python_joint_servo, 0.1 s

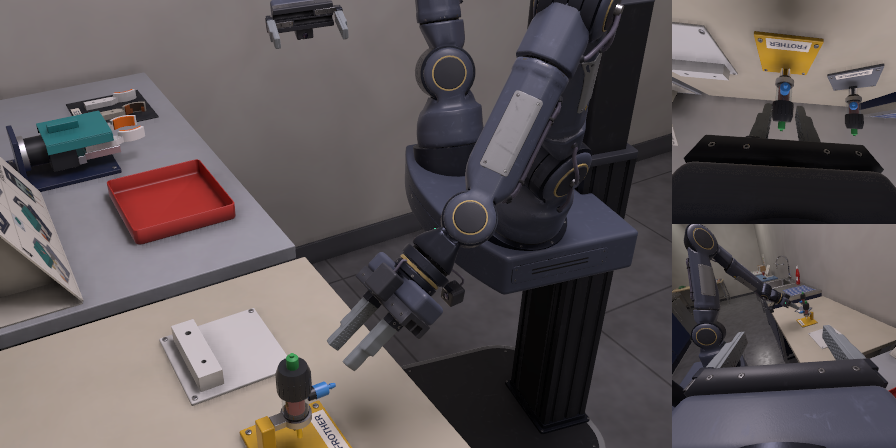R joints 14 1 1 114 62 84 66, 365 -114 346, 11 98 -14, 99 -12 -6, 110. L joints 16 13 -25 114 103 17 49, 492 469 140, 78 14 -61, -18 98 0, 33. Torso joints 514. Camera 710 1176 791, -24 -81 -53, -95 30 -2
right.servo_j([0.250, 0.011, 0.018, 1.994, 1.087, 1.462, 1.151])
right.gripper.move(0.110)
left.servo_j([0.274, 0.228, -0.432, 1.985, 1.805, 0.297, 0.851])
left.gripper.move(0.033)
torso.move(0.514)

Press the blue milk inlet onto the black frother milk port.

right.servo_j([0.250, 0.012, 0.018, 1.993, 1.087, 1.461, 1.151])
left.servo_j([0.264, 0.115, -0.415, 2.005, 1.484, 0.246, 1.152])
left.gripper.move(0.073)
